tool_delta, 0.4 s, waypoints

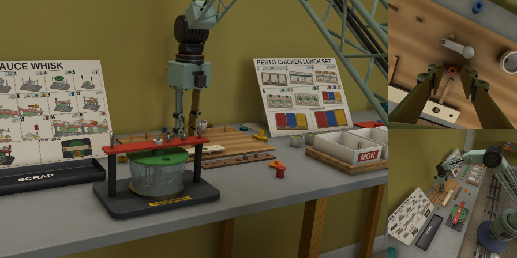R -3 410 1338, 0 100 0, 71 0 71, 42. Base. Camera 1303, 2 28 96, 100 -6 0

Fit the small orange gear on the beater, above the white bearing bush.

R500500500500500500460 B500500500
